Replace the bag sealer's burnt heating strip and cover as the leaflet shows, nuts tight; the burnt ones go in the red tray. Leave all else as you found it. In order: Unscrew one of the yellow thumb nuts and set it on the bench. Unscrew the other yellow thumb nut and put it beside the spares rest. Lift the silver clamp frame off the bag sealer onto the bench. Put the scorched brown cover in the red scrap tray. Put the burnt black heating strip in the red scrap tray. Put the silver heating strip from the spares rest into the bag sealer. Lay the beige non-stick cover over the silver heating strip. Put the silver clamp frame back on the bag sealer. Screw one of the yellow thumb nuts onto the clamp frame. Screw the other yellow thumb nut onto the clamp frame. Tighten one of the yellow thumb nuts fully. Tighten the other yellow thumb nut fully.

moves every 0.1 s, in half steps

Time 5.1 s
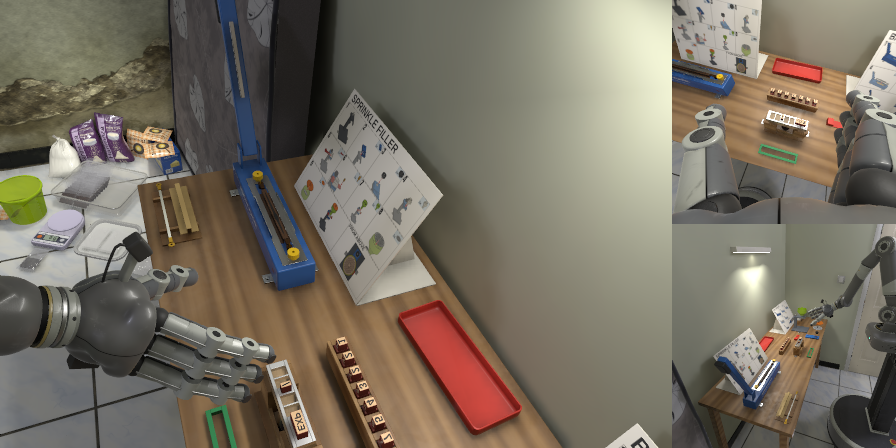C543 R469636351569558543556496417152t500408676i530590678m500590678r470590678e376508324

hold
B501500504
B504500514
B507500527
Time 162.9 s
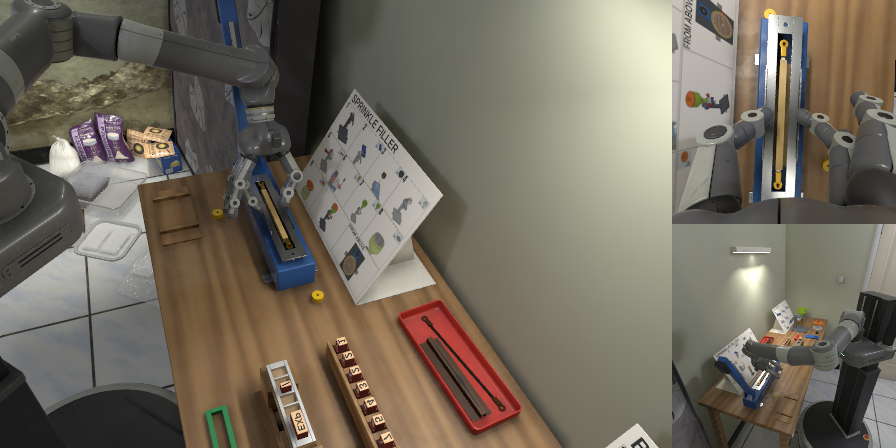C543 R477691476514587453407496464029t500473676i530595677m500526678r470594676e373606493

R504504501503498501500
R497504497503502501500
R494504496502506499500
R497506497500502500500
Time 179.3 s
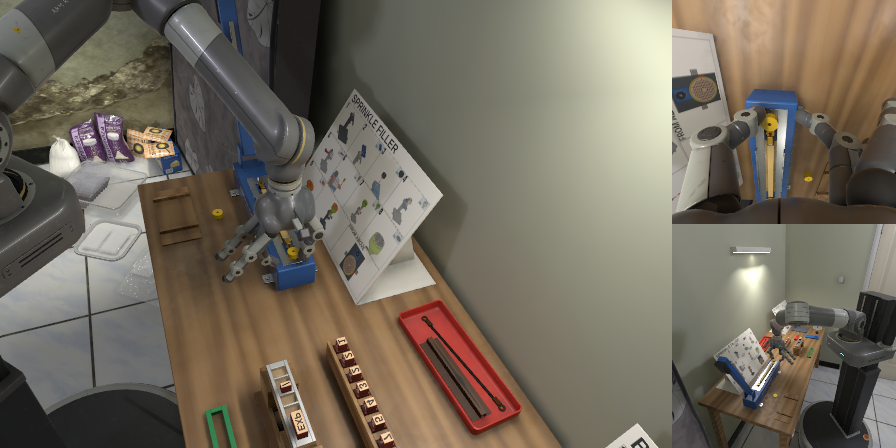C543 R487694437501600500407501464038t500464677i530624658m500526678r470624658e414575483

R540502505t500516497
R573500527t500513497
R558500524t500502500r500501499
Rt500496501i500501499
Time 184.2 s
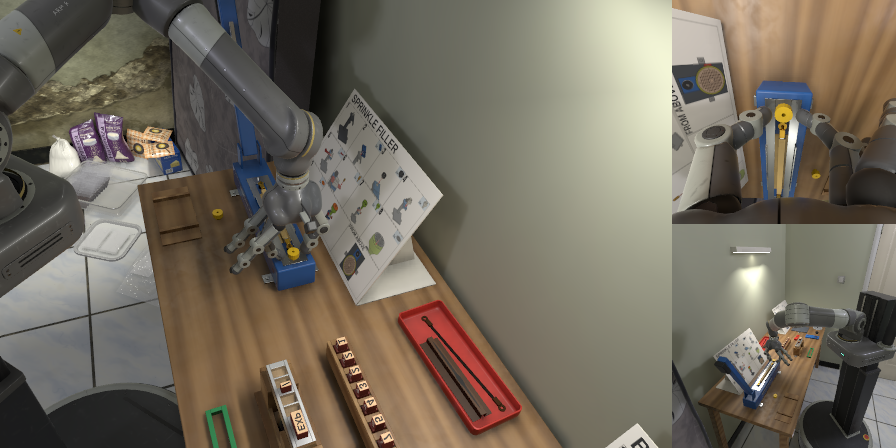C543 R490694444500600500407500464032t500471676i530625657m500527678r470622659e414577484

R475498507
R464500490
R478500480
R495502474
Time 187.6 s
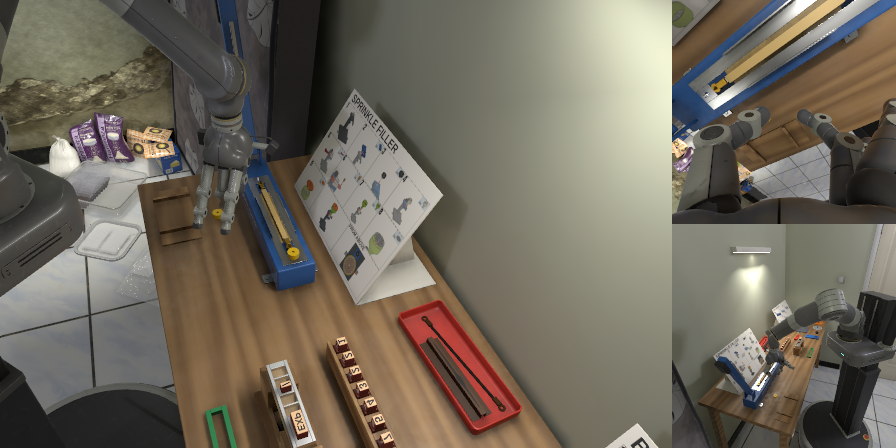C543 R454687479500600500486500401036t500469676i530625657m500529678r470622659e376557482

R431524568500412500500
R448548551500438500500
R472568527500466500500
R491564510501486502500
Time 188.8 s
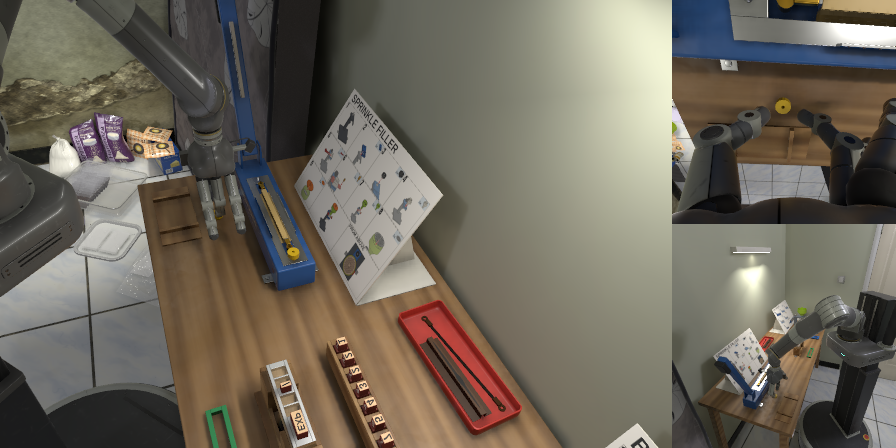C543 R442706491500600500536500407036t500469676i530625657m500529678r470622659e375564485

R502540499e505534513
R500534500
R498520501
R500508500
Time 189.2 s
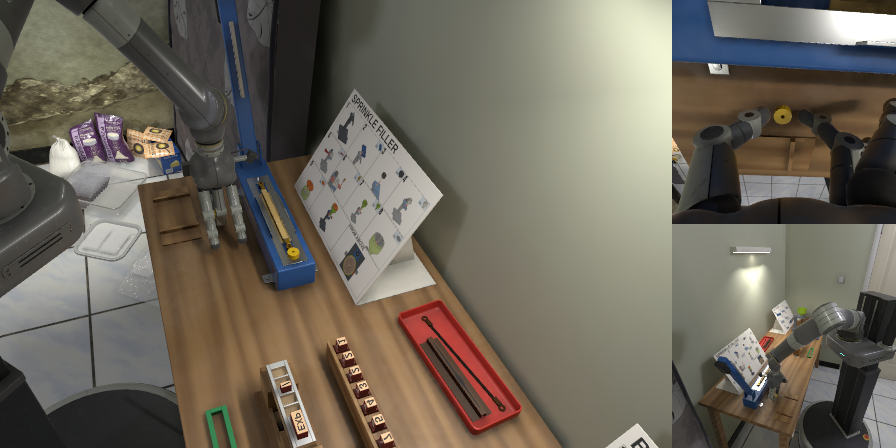C543 R442712491500600500536500407036t500469676i530625657m500529678r470622659e376570488

hold
hold
hold
Rt500508500m500491500r500502498
Rt500512500m500488500
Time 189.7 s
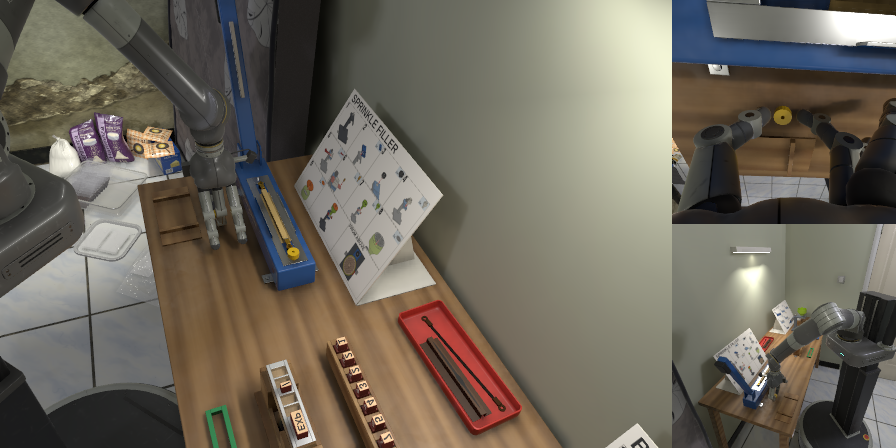C543 R443712491500600500536500407030t500472676i530625657m500525678r470622660e376570488

Rt500512500m500488500
Rt500503500m500496499
Rt500505497i500495504m500490495r500501499
Rt500510496i500493506m500482492r500497503
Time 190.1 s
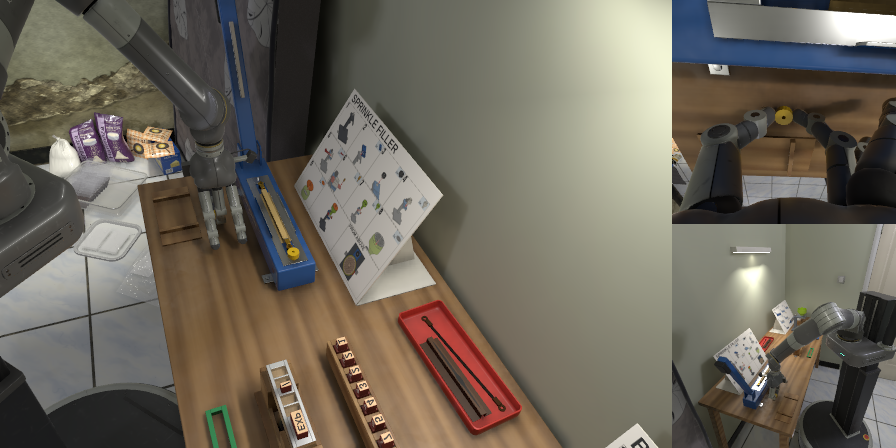C543 R443712491500600500536500407020t500477676i530623659m500520678r470621661e376570488

Rt500513495i500493506m500480492r500493505
Rt500513495i500492506r500492506
Rt500513495i500492506m500481492r500492506
R502498499i500492506r500492505
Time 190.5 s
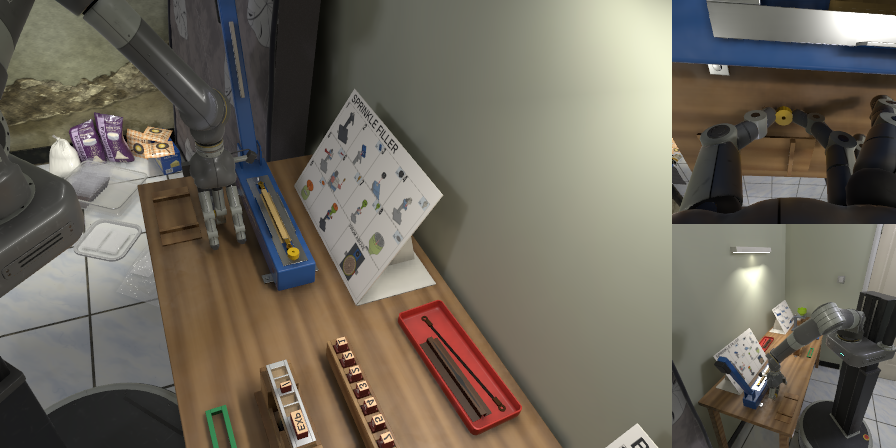C543 R443712491500600500536500407018t500478675i530613666m500519677r470612667e376570488

R500494500i500492505r500492505
R500488500i500492505r500494504
R500478500i500492505r500493504
R500468500i500492505
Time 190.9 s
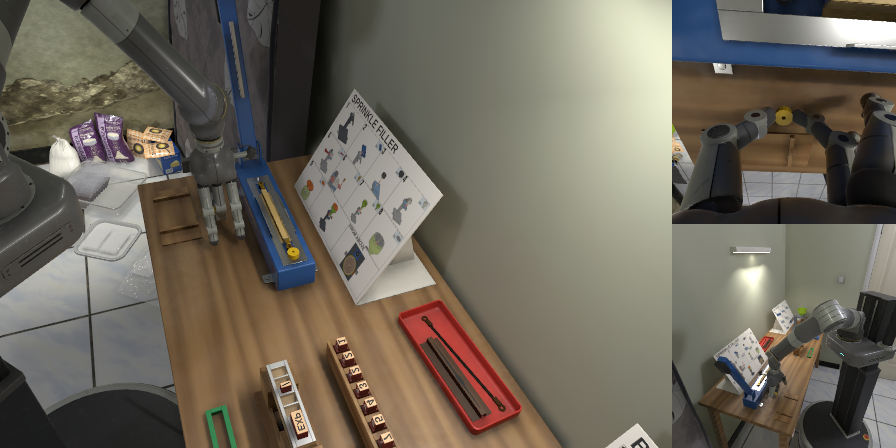C543 R443708491500600500536500407018t500478675i530604672m500519677r470603673e376568487

R500462500i500492504r500497502
R500458500r500497501
R499468498
R500484500500500500500i500496501r500499500
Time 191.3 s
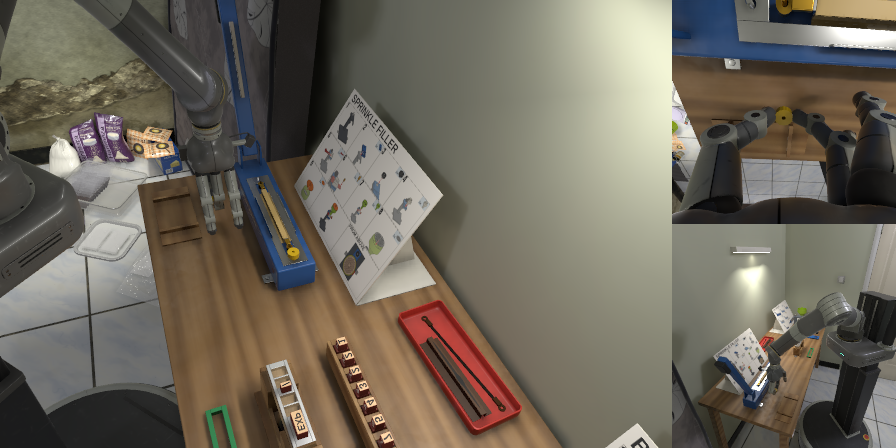C543 R442701490500600500536500407018t500478675i530597675m500519677r470599675e374561484

Ri500497501r500497501
Rr500496502
hold
R500490500
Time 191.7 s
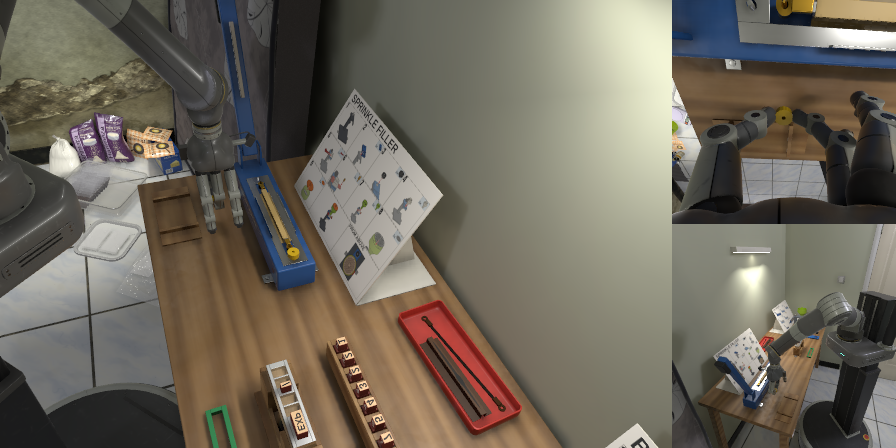C543 R443701491500600500536500407018t500478675i530594676m500519677r470596676e374561484

R500474500
R508454505500508500500
R524436519500524500500
R550440537500546500500
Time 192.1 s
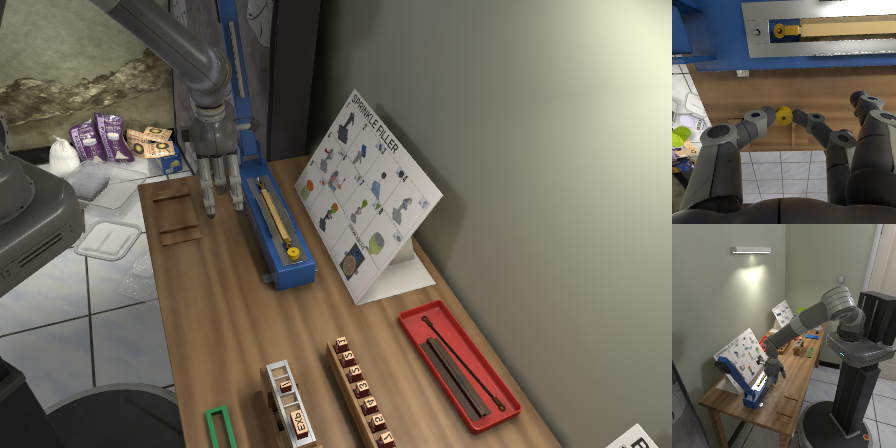C543 R446689494500600501523501403018t500478675i530594676m500519677r470595676e372556481

R576464558500568500500
R587490564500576500500
R581506560500570500500e540578534
R558516543500552500500e533566526
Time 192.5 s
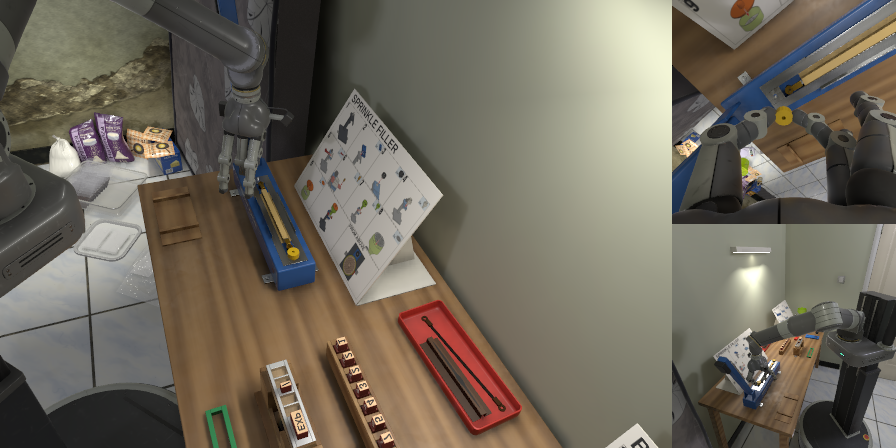C543 R464687506500600499470499404018t500478675i530594676m500519677r470595676e378569487

R527528522502526499500e518542515
R507526508e509522507
R500514500502500499500
R499504498
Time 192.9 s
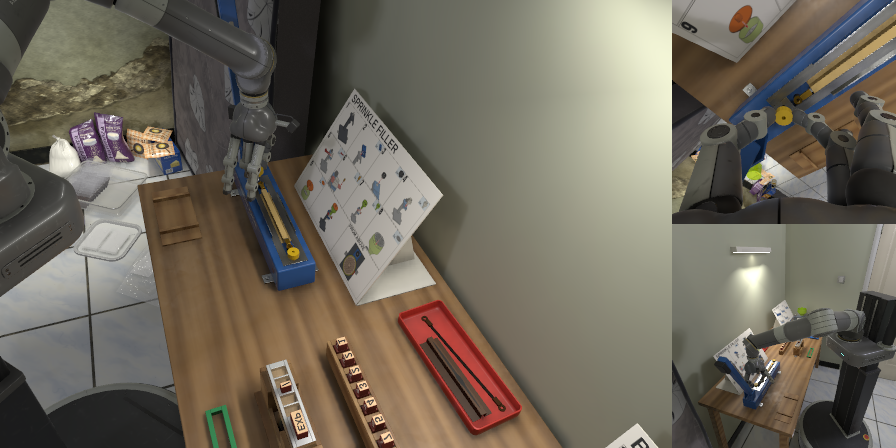C543 R466691508500600500464500407018t500478675i530594676m500519677r470595676e381575489

hold
hold
R500504500
R500508500
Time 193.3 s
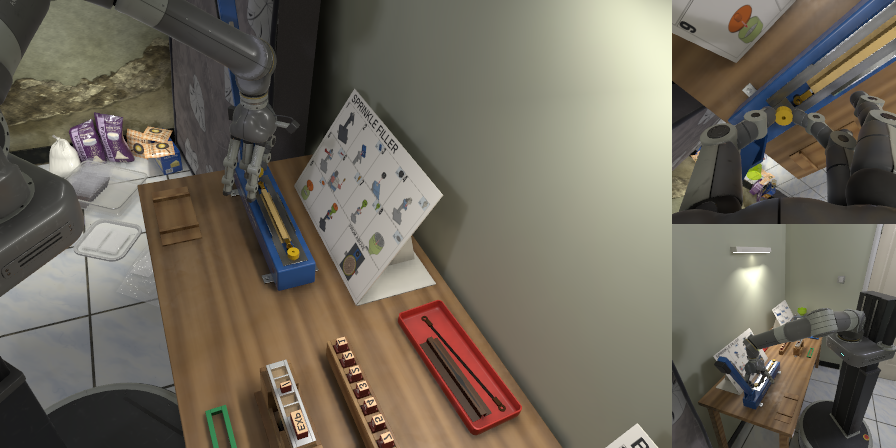C543 R466692508500600500464500407018t500478675i530594676m500519677r470595676e381575489

R500508500
R501508502
hold
R499502503
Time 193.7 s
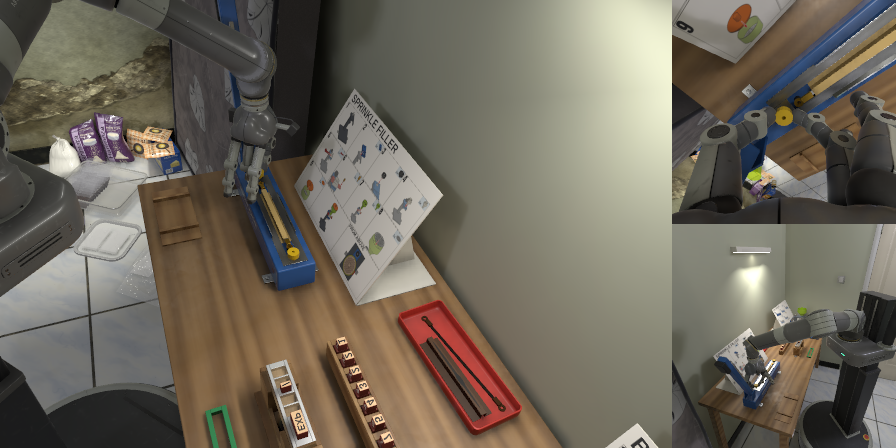C543 R466693508500600500464500407018t500478675i530594676m500519677r470595676e382576490

R498502501
R497502499
R499504496
hold
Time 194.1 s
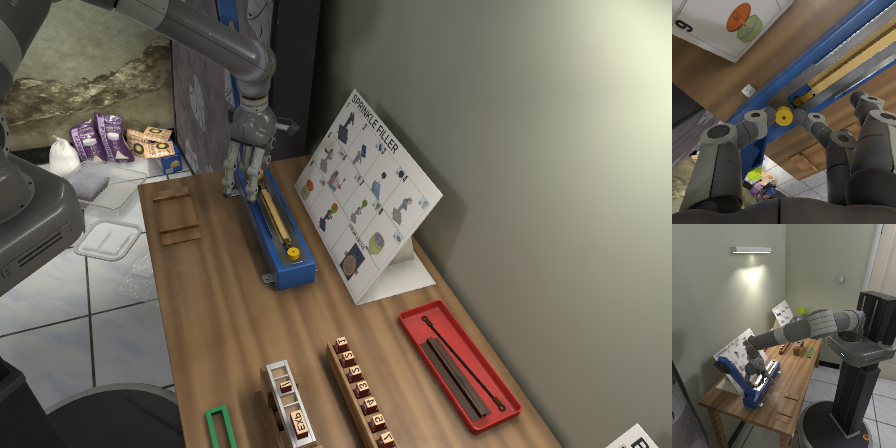C543 R466694508500600500464500407018t500478675i530594676m500519677r470595676e381576490

R501502497
R504500501
hold
R503500503
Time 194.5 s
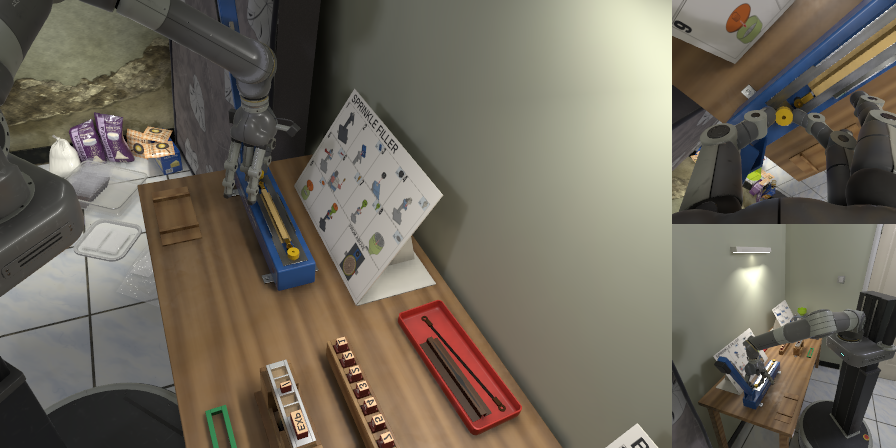C543 R466694508500600500464500407018t500478675i530594676m500519677r470595676e382576490

R501500502
R497504499
R497506499502506499500
R500506500500516500500
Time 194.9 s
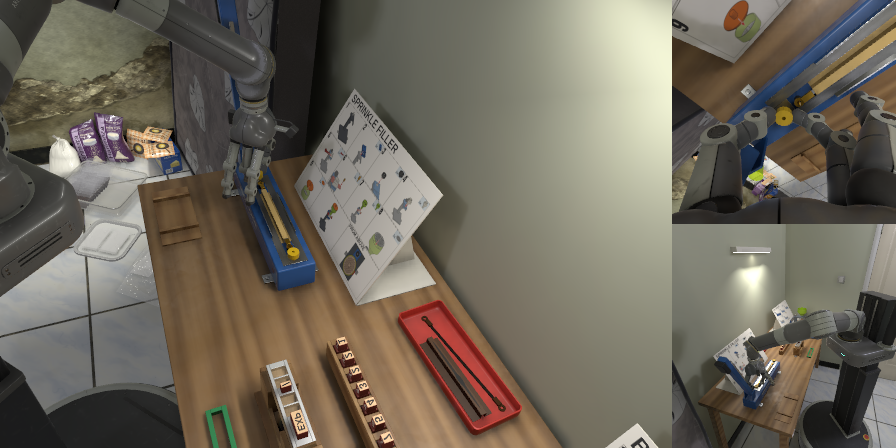C543 R466694508500600500461501408018t500478675i530594676m500519677r470595676e381577490

R504502499500538500500
R504502499500560500500
R504502499500580500500
R504502499500594500500e479544507
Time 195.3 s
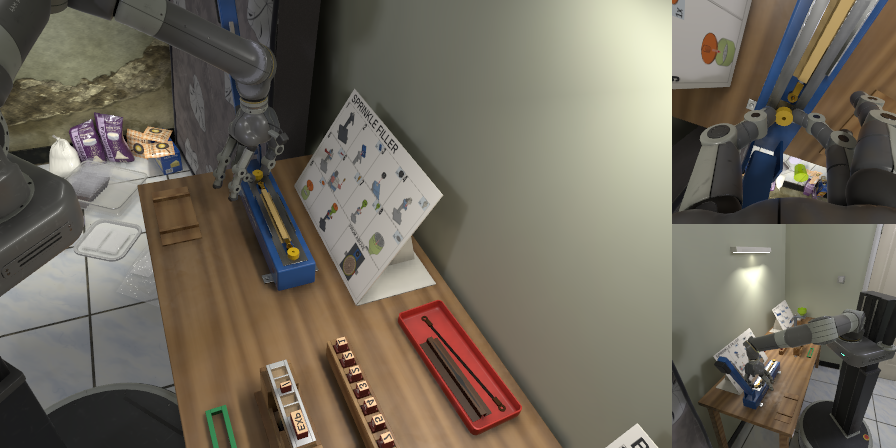C543 R466694508500600500422500438018t500478675i530594676m500520677r470595676e379581491

R504502499500596500500
R503502497500588500500
R504498499500560500500
R504494499500528500500
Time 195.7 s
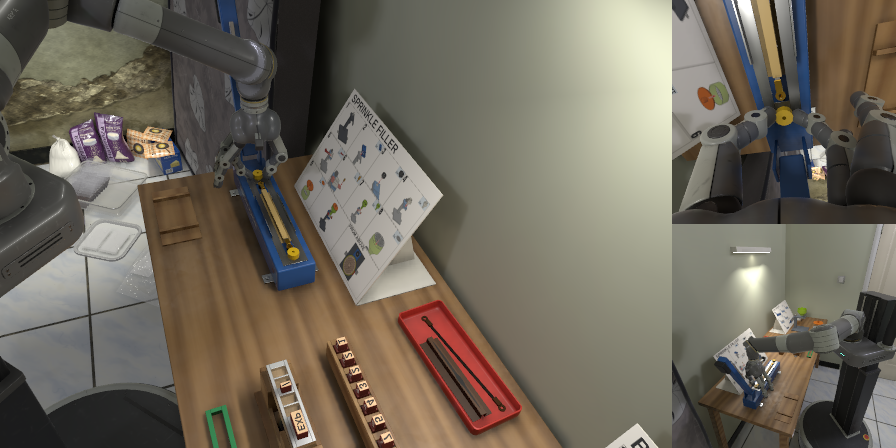C543 R466694508500600500401500487018t500478675i530594676m500520677r470595676e375589492

R503490497500510500500
R503488497
hold
hold
R500494500t500506498m500490497
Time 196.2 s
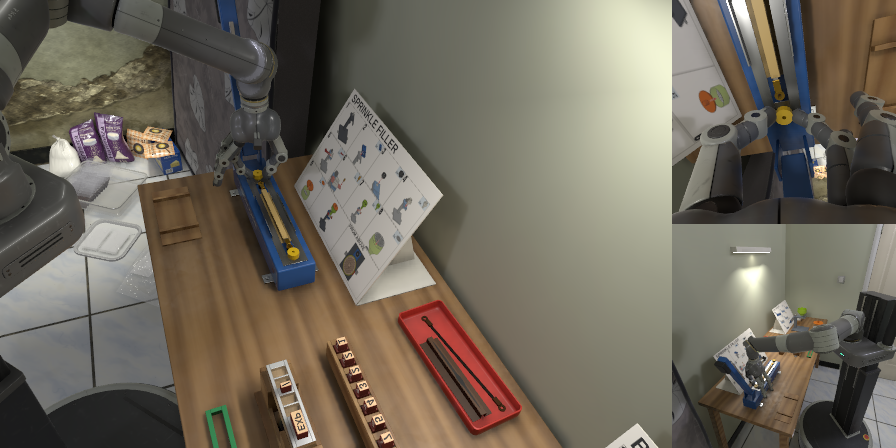C543 R466694508499600500401499490019t500478675i530594676m500520678r470595676e375589492

R497496499501496497500t500499500m500499500
R497496499501472497500t500498500m500502500
R499498498500450500500t500498500m500503500
R504498488498462501500t500497500m500504500
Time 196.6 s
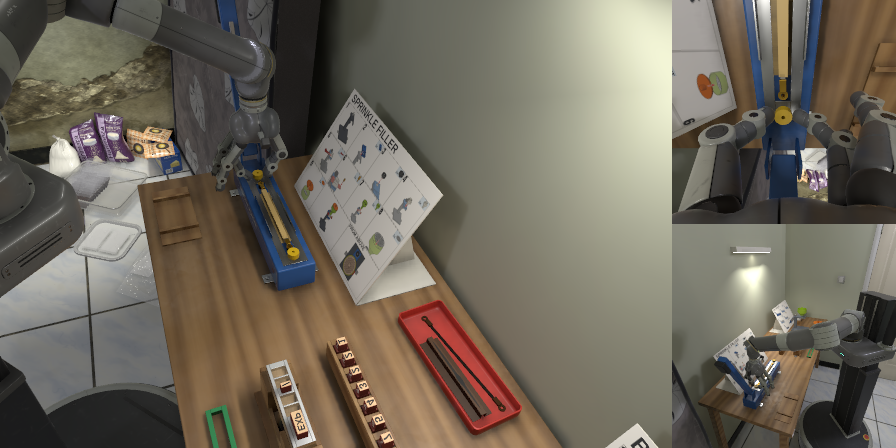C543 R466694507500600500406500466024t500475676i530594676m500522678r470595676e376586492

R510500481
R526500495i500507497m500503500r500507497e522508503
R536500512t500498500i500516492r500517491e536516504
R525500521i500517491r500520487e522512503
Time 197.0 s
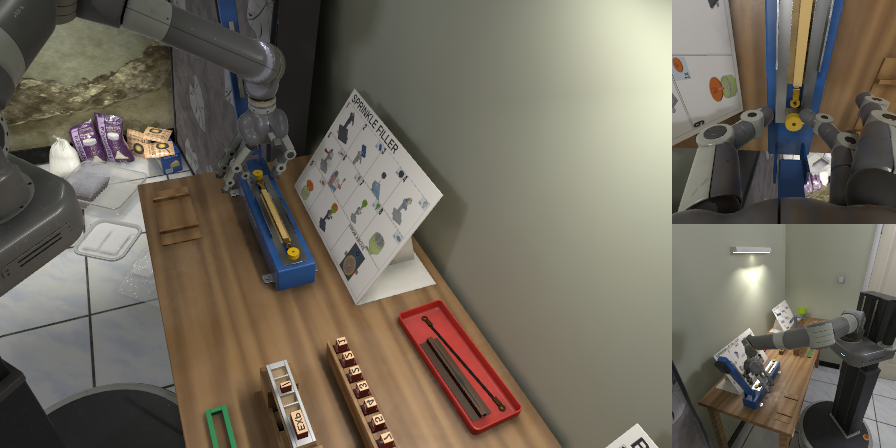C543 R471694507500600499407500464038t500473676i530604672m500534679r470606672e380587492

R504500524502500499500i500516490r500516489e503508501
R493502528i500510493m500488498
R493502532m500485497
R496502531m500482496
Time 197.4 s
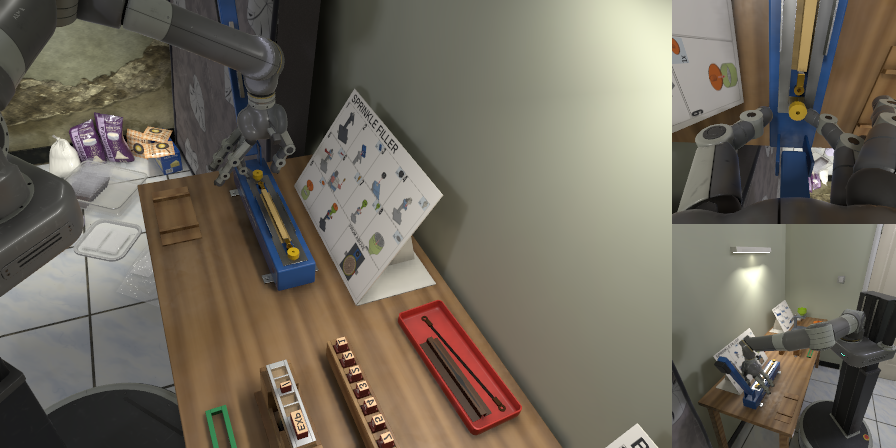C543 R469693512500600500407500464041t500472676i530616664m500537680r470617663e380588492

R493500522m500480496
R458500496i500501499m500480496
R428500473m500485496
R448498468i500502499m500497499r500502499
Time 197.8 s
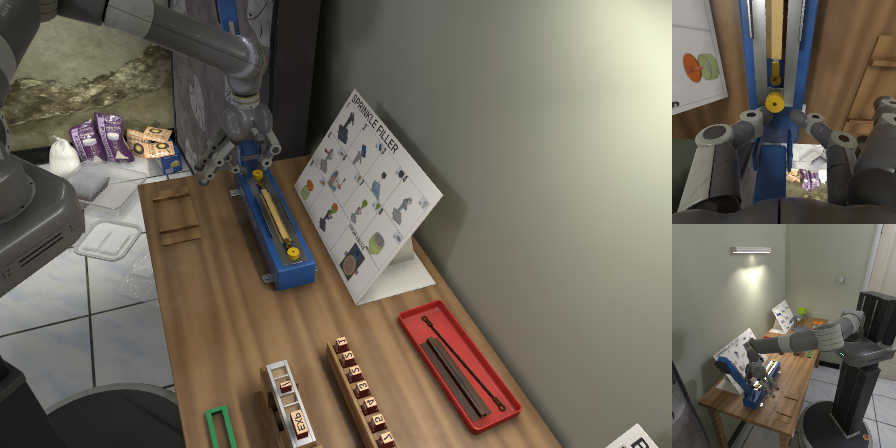C543 R459693511501600501407501464024t500469676i530617663m500517675r470618663e372586491

R487500477i500504497m500507502r500504497
R509504473m500509503
R513502466t500506498i500502498m500508502
R511502460t500509498
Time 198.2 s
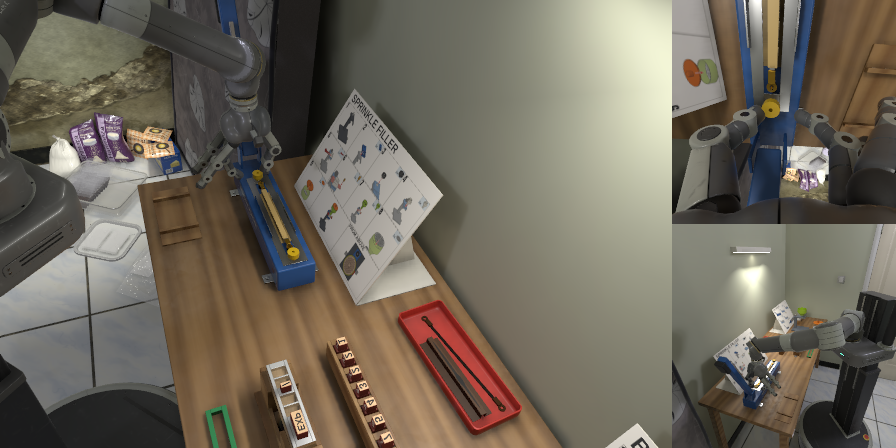C543 R461693507501600501407501463041t500461677i530621660m500525678r470619662e371584491

R515502465t500514497
R540502492t500517497
R565502521t500517496
R549502531t500507498r500503497
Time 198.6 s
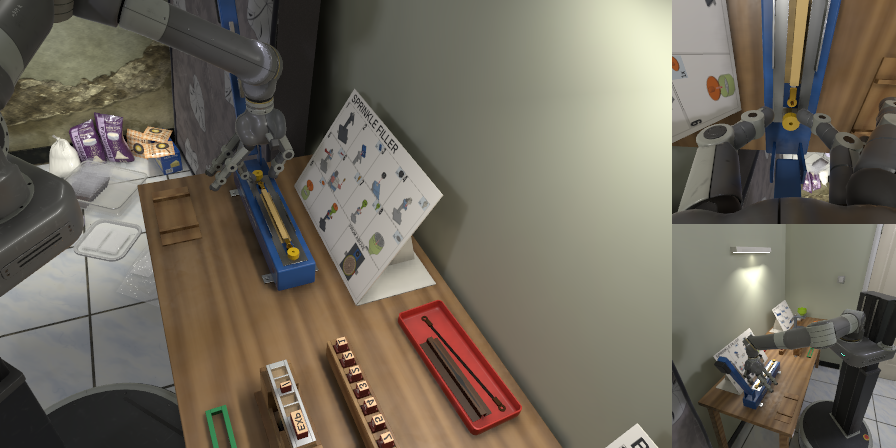C543 R470694507500600500407500464033t500476674i530621660m500533679r470619662e379586492

R513500525t500498501i500502499r500505496
R494500530t500495502m500490499r500503497
R491502535m500486498
R496502531t500497501m500483497r500503497
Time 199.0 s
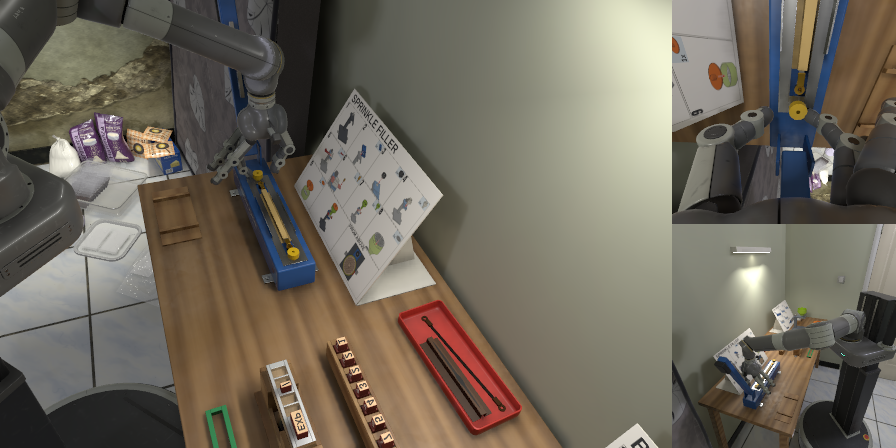C543 R469694512500600500407500464040t500473676i530623658m500537680r470618663e381587492

R494500519t500498500m500481496r500503498
R458500496m500481496r500503498e454498497
R428500473m500485496r500503497e425488493
R446498468m500497499r500503497
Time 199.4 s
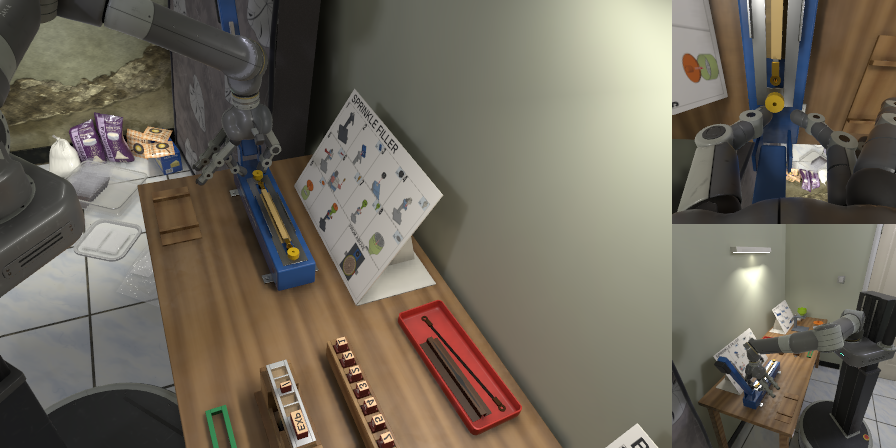C543 R459694511501600501407501464025t500469676i530623658m500518676r470619662e372586491

R487498477i500501499m500506502r500505496
R511504473t500505499m500509502r500505496
R515502465t500507499m500507502r500505496
R510502462t500510498r500502498
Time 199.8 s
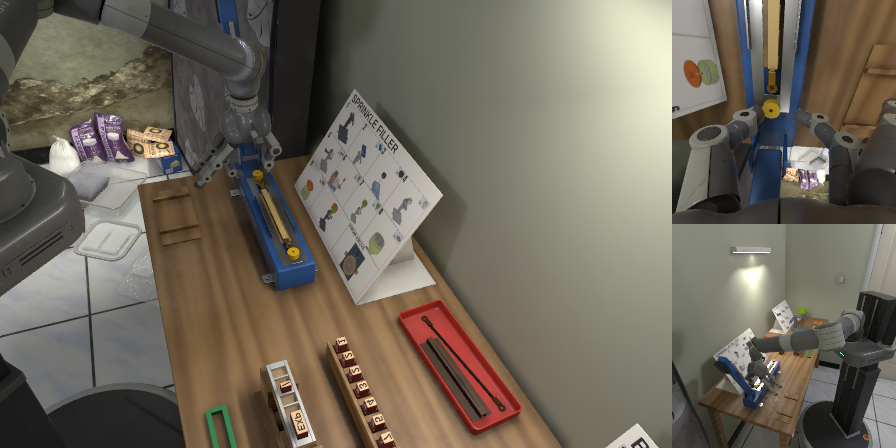C543 R461693507501600501407501463041t500461678i530624658m500525678r470623659e371585491

R511504466t500514497
R538504495t500517496
R565502521t500517496
R551500530t500507498
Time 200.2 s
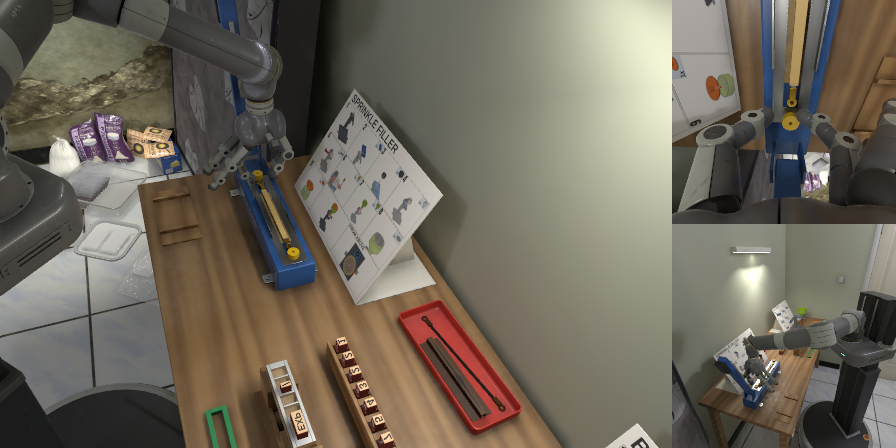C543 R470694507500600500407500464033t500476674i530624657m500533679r470624658e379586492

R515500524t500498501
R493500528t500495501m500490498
R491502535m500486497
R497502533t500497501m500483497
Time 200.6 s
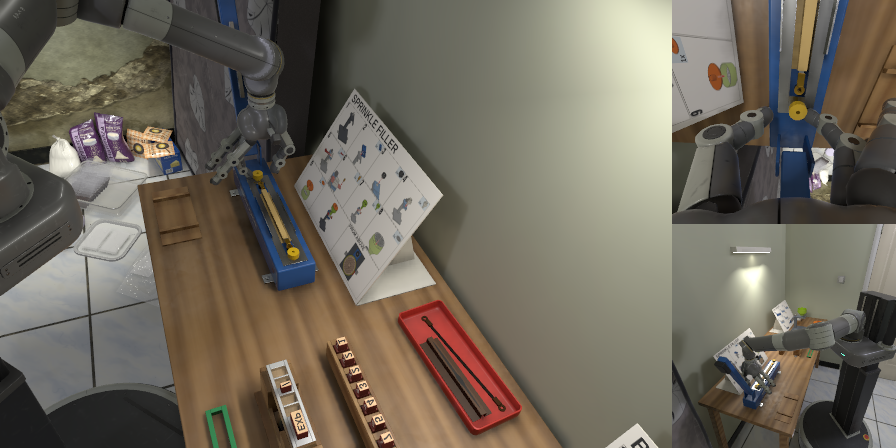C543 R469694512500600500407500464041t500473675i530624657m500537680r470624658e380587492

R494500519m500481496
R459498493m500482496
R428498473m500486496
R442498476m500496499e442494493
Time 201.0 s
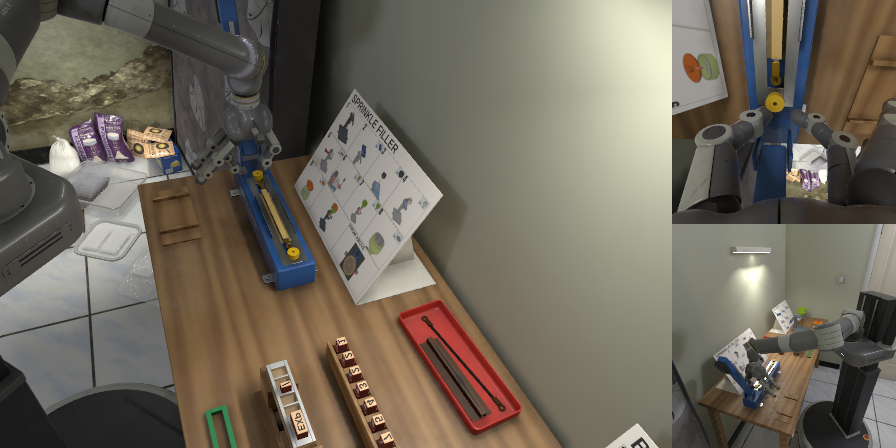C543 R459693511501600501407501464025t500470676i530624657m500518675r470624658e372585491

R478500493m500505502e478502497
R499504496m500508502
Rt500504499m500507502
Rt500504499
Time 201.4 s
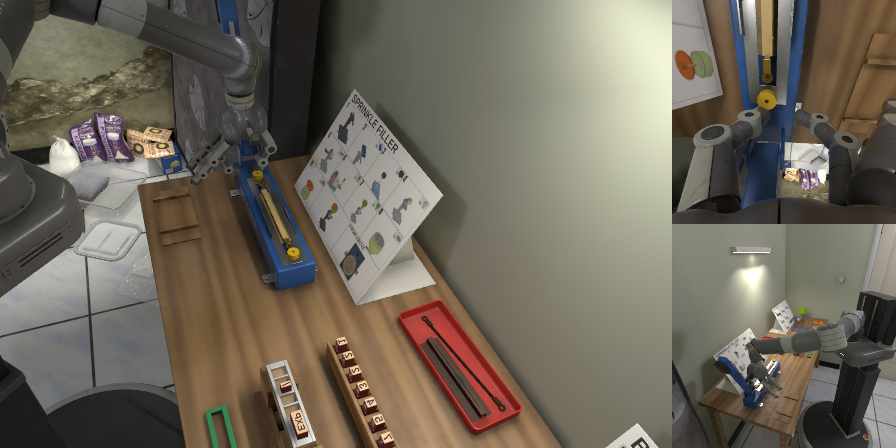C543 R458694511501600501407501464033t500468677i530624657m500525678r470624658e369586491

R504502488t500505499m500502501
R510502480
R513502472t500506498m500501500
R517502464t500507498
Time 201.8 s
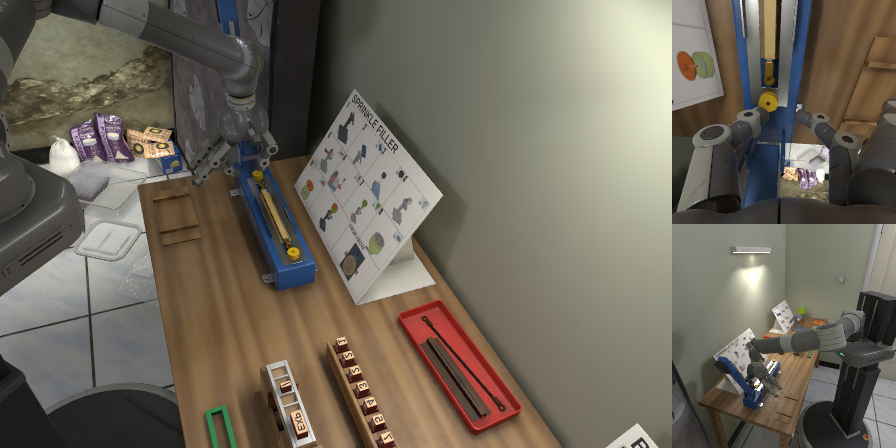C543 R459694510500600502407501462037t500466677i530624657m500526678r470624658e370585491

R516502456
R519502457t500512497
R541502485t500517496
R565502521t500517496
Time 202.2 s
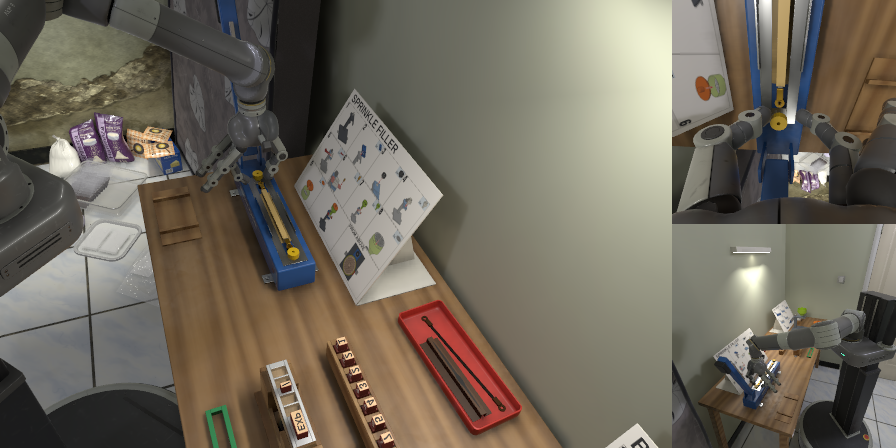C543 R467694505500600501407501464030t500473675i530624657m500526678r470624658e375585491

R549502531t500507499
R513502525t500498501
R493500528t500494502m500490499r500501499
R491502535m500486498
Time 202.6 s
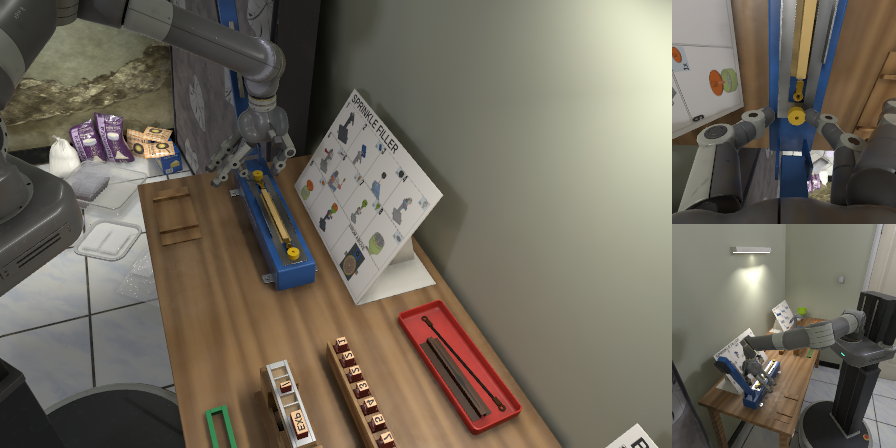C543 R469694510500600500407500464041t500474675i530624657m500538680r470624657e381587492

R496500531m500483497
R492500520m500481496
R458500496m500481495
R430500472m500486496e427486492
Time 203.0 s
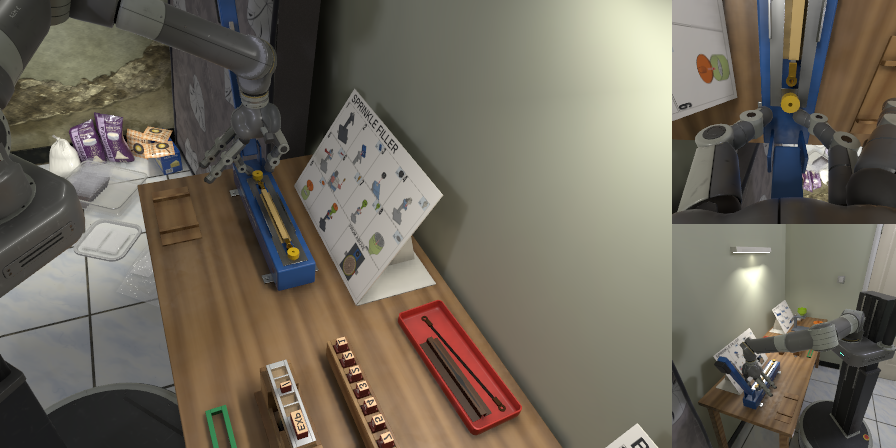C543 R463694512500600500407500464025t500472676i530624657m500520676r470625657e376587492

R448498468m500497499
R487498477m500506502
R511502473m500508503
R515502465t500506498m500507502
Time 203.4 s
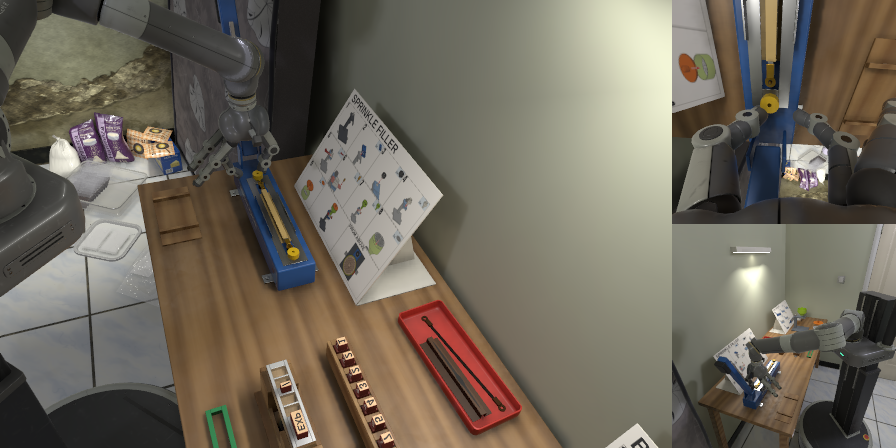C543 R460694509501600502407501463037t500464677i530624657m500524678r470625657e370585491

R513502459t500508498
R515502465t500513497
R538502495t500517497
R566502523t500516497
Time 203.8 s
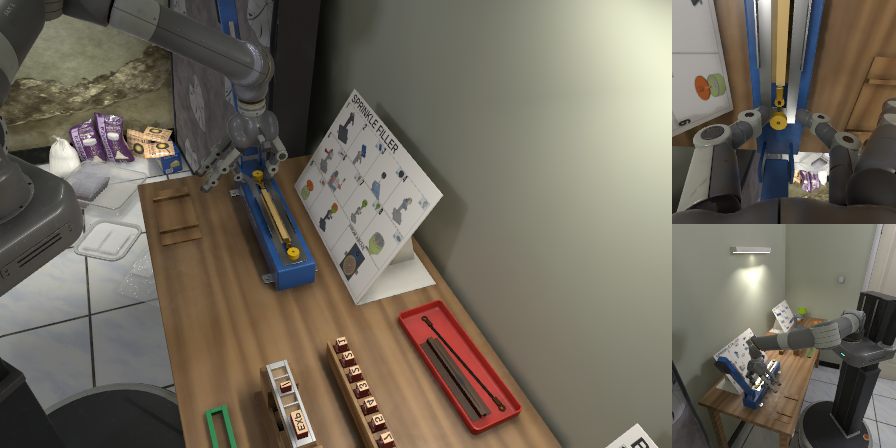C543 R467694506500600501407501464031t500472675i530624657m500526678r470625657e375585491

R549502529t500507499
R513500525t500499501
R494500530t500495501m500490499
R491502535m500486498
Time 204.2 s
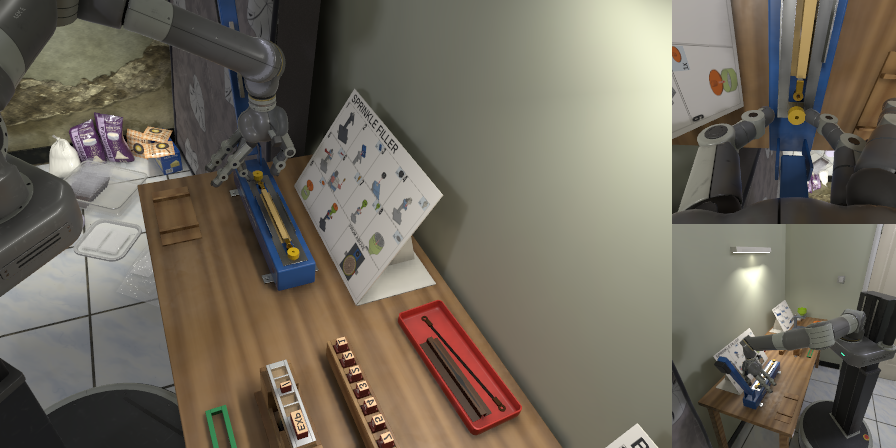C543 R469694511500600500407500464041t500474676i530624657m500538680r470625657e381587492

R496502531m500483497
R494500519m500482496
R460500495m500482496
R428500471m500486496
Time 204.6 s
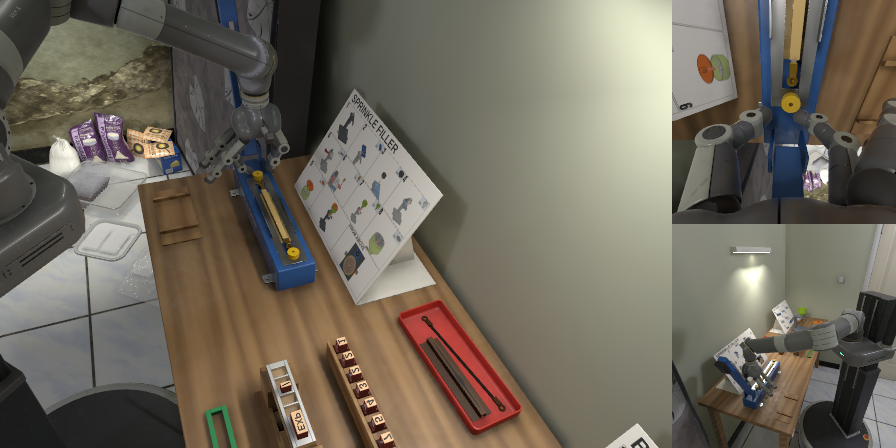C543 R463694512500600500407500464026t500472676i530624657m500521677r470625657e377587492

R446498468m500497499e447490494
R487498477m500506501
R511504473m500508502
R515502465t500506499m500507502
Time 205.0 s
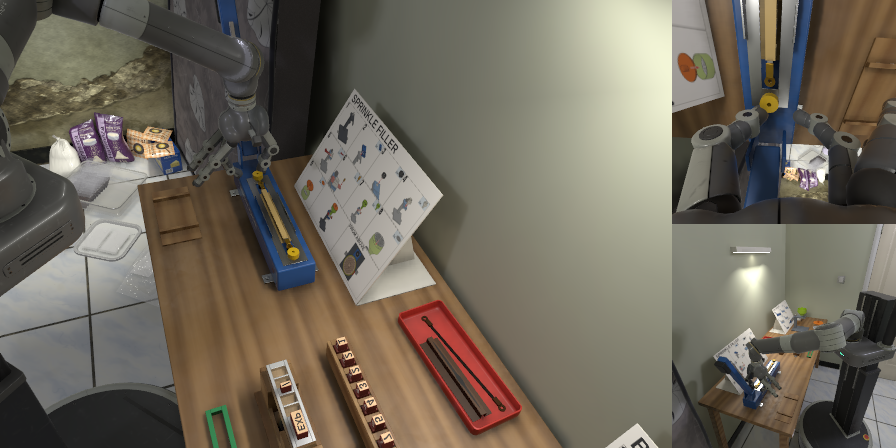C543 R460694509501600502407501463036t500464677i530624657m500524677r470625657e370585491

R514502457t500508498
R512502462t500513498
R520504484t500517496
R527502509498506501500t500517496
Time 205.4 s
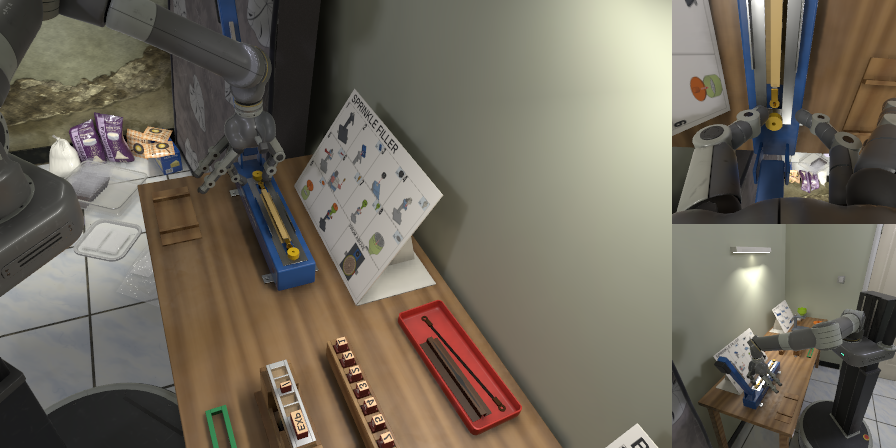C543 R464694504500600501406501465033t500470676i530624657m500526678r470625657e374585491

R518502521498532501500t500513496
R504502522500554500500t500508498
R495502515500540500500t500499500
R495502508500518500500t500496501
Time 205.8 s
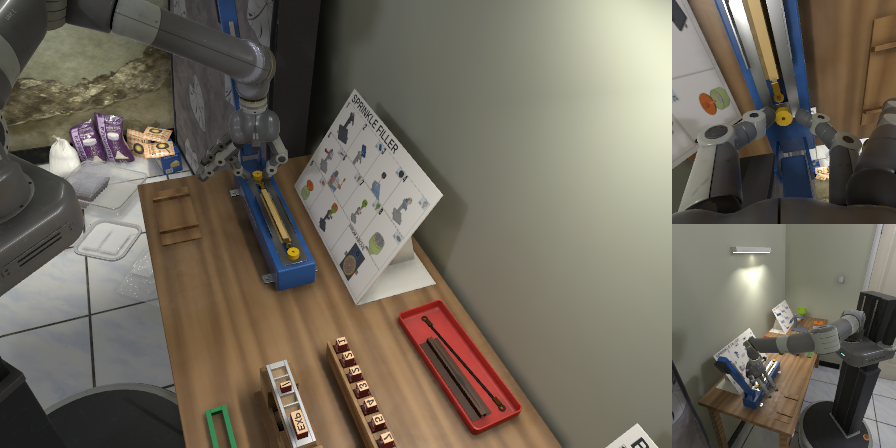C543 R465694508500600500400500492027t500476674i530624657m500526678r470625657e374590492

Rt500496501
Rt500496501
Rt500497501
Rt500497501
Rt500499501
hold
R501500497
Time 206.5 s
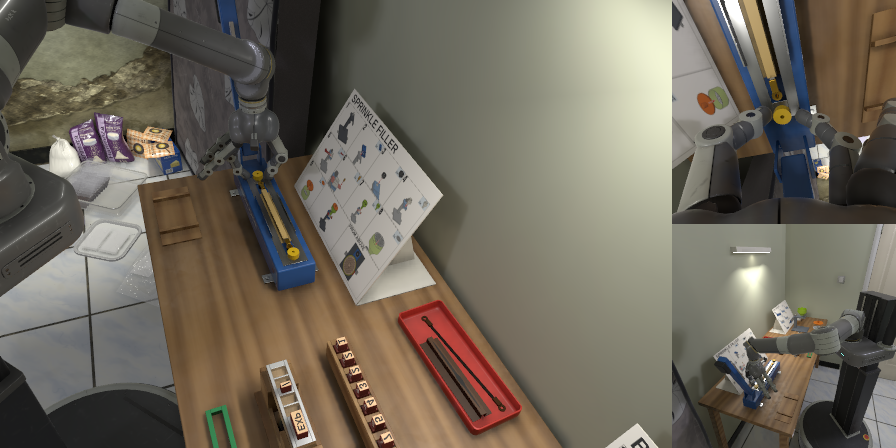C543 R465695508500600500400500493032t500471676i530624657m500526678r470625657e374590492

hold
R502500499
hold
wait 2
R500498500
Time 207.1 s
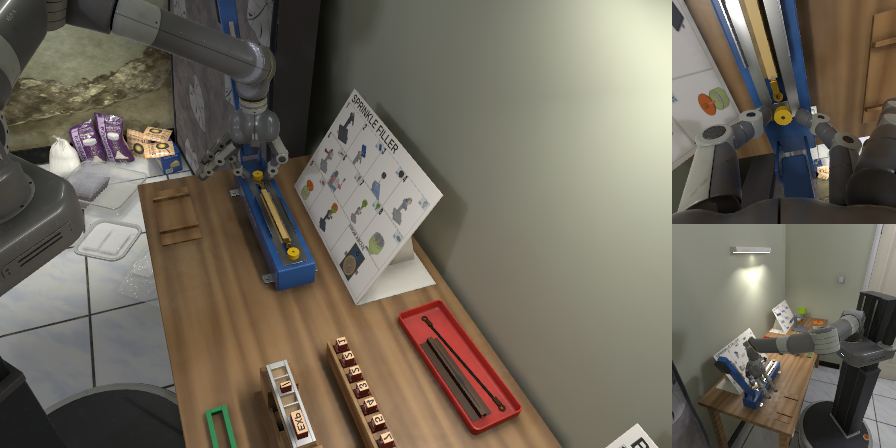C543 R465695508500600500400500493031t500471676i530624657m500526678r470625657e374590492

R502496499500494500500
R502498499500468500500
R501500497500444500500
R504498488500458500500
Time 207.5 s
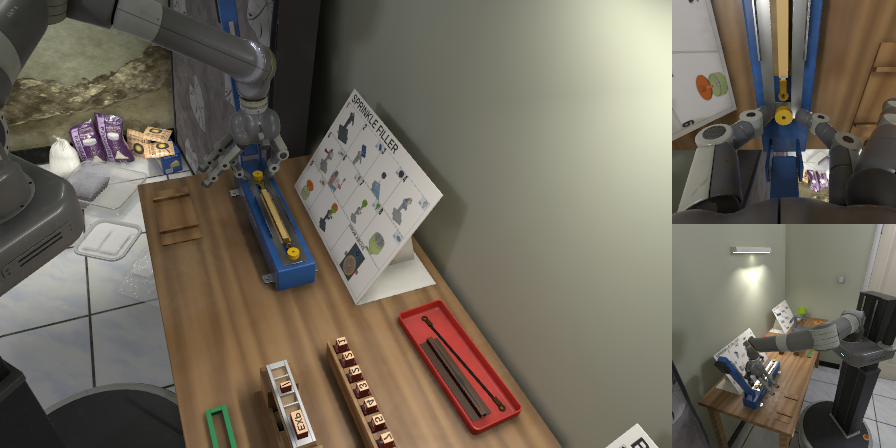C543 R466694507500600500406500467031t500471676i530624657m500526678r470625657e376587492

R510498481
R528500494
R538500512e533514503
R525500521500500500500e518514502
